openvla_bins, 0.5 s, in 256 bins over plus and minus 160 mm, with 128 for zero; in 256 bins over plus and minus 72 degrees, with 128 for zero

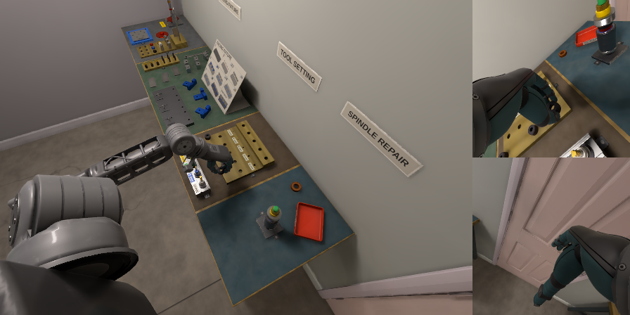R 345 453 53, 0 56 83, 89 -37 25, 96, tips 15 -12 123, 21 106 124, 4 106 125, -13 107 122. L -57 45 791, -1 56 83, -96 22 -16, 19, tips 16 -30 125, 24 -64 125, 6 -63 125, -10 -42 56. Base. Head 63 56. Camera 782, 0 -56 -83

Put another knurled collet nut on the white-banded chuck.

128 128 128 128 128 128 255 128 128 128 128 128 128 128 128 128 128 128 128 80 135 105 128 128 128 11 128 126 128 128 129 127 128 129 127 128 128 128 128 128 128 128 128
